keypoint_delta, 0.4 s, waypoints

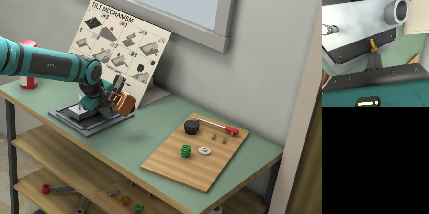R -92 923 1560, 32 88 35, 58 -47 66, 0. Camera 962, 5 49 87, 100 -10 0

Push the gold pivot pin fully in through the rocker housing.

R486501512497501498502497504
